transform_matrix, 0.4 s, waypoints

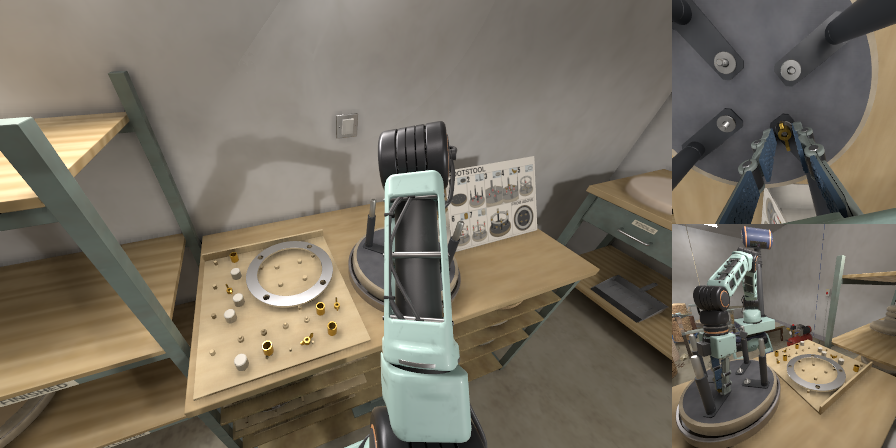R 552 -340 105, 5 -10 -99, 93 37 1, 27. Base. Camera 2 108 680, 75 -25 -61, -31 -95 0
matrix: -0.367 0.929 0.049 0.552 0.924 0.370 -0.097 -0.340 -0.108 0.010 -0.994 0.105; gripper: 0.027
base: 0.000 0.000 0.000

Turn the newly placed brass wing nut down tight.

matrix: -0.343 0.931 0.127 0.548 0.922 0.359 -0.145 -0.340 -0.181 0.067 -0.981 0.125
